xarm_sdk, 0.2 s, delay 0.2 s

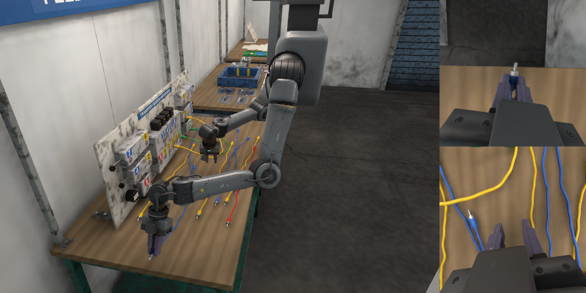R 373 28 74, 5 -37 -93, -99 -13 0, 33. L 424 624 68, 6 39 -92, 99 -15 0, 14. Base. Camera 37 1250 871, 20 -85 -49, -97 -22 -2
right.set_servo_cartesian([373.2, 28.0, 73.8, -180.0, -22.2, -82.7])
right.set_gripper_position(300)
left.set_servo_cartesian([424.1, 624.1, 68.1, -180.0, -23.0, 81.2])
left.set_gripper_position(130)
base.move(0.0, 0.0, 0.0)

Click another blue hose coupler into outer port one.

left.set_servo_cartesian([424.1, 624.1, 68.2, -180.0, -23.0, 81.2])
left.set_gripper_position(4)
base.move(0.2, 0.0, 0.0)
